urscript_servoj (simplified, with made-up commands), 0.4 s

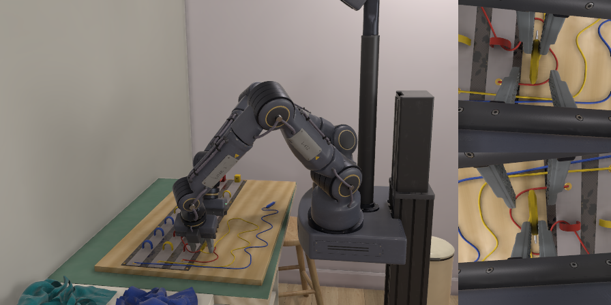R joints -35 71 19 70 -30 48 -25, 428 247 864, 1 26 -97, 100 -2 0, 10. L joints 36 34 12 100 1 50 -118, 428 293 861, 0 -49 -87, -100 2 -1, 41. Torso joints 508. Base. Camera 64 1595 1478, 20 -95 -25, -98 -20 -3
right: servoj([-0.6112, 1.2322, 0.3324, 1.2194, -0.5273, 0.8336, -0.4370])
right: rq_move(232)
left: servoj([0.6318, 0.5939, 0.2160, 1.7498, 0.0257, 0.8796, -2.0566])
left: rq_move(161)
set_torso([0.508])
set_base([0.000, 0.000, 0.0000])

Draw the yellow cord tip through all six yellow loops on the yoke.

right: rq_move(255)
left: servoj([0.6291, 0.5961, 0.2163, 1.7531, 0.0259, 0.8749, -2.0536])
left: rq_move(253)
set_base([0.000, 0.000, 0.0001])
